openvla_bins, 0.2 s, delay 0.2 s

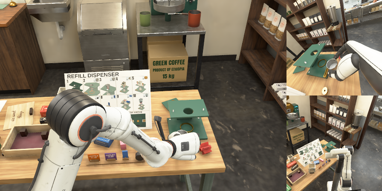R 173 181 1149, 0 3 100, 100 -1 0, 30, tips 21 31 177, 21 101 178, 9 64 89, -14 61 79, -31 59 72. Base. Camera 940, -3 -80 -61

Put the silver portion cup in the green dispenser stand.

136 121 145 129 130 128 28 128 128 128 128 128 128 128 128 128 128 128 128 128 128 128 128 128 128
